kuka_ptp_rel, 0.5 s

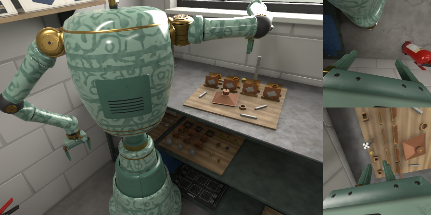R joints 100 101 -92 80 126 -114 -32, 277 -680 1084, 0 1 -100, -76 65 1, 32. L joints -10 52 -54 97 33 -55 103, 131 324 646, 1 1 -100, -56 83 0, 110. Torso joints 402. Base. Camera -825 -50 1497, 84 -9 -54, -14 -99 -6

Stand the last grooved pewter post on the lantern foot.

R: PTP_REL {A1 -1.20, A2 -2.50, A3 -1.49, A4 -14.27, A5 -0.61, A6 3.54, A7 -14.12}
